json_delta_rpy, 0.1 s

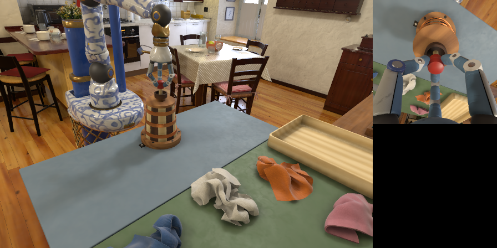R 404 104 269, -2 -2 -100, 3 100 -2, 24, tips 0 -18 145, 18 10 146, -17 10 145. Base. Camera 1170 -424 598, -65 58 -49, 65 76 4

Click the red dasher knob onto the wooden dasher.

{"arm": {"position": {"x": 0.1, "y": 0.0, "z": -0.7}, "grip": 0.15, "thumb": {"thumb_x": 0.0, "thumb_y": 0.7, "thumb_z": -1.3}, "index": {"index_x": -0.4, "index_y": 1.4, "index_z": 1.0}}}
